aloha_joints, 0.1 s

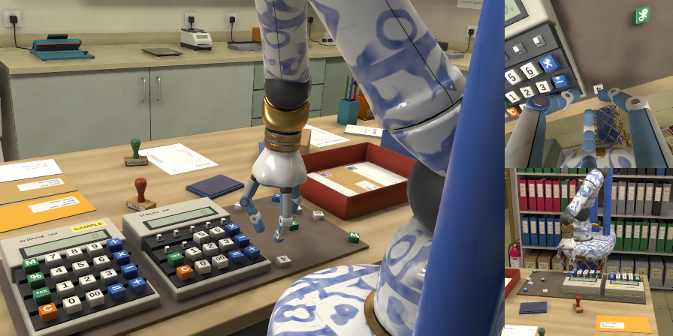R joints -53 34 -61 132 49 41 90, 396 8 82, 1 1 -100, -70 -72 -1, 31, tips 0 -24 146, 21 12 146, -20 12 146. Torso joints 531. Base. Camera -241 437 487, 80 -48 -36, -49 -87 6
[-0.932, 0.590, -1.070, 2.299, 0.856, 0.722, 1.577, 0.22, 0.000, -0.024, 0.146, 0.021, 0.012, 0.146, -0.020, 0.012, 0.146, 0.531, 0.000, 0.000, 0.000]

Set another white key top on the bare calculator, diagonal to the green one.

[-0.854, 0.641, -1.021, 2.335, 0.957, 0.675, 1.590, 0.23, 0.000, -0.023, 0.146, 0.021, 0.012, 0.146, -0.021, 0.012, 0.146, 0.531, 0.000, 0.000, 0.000]
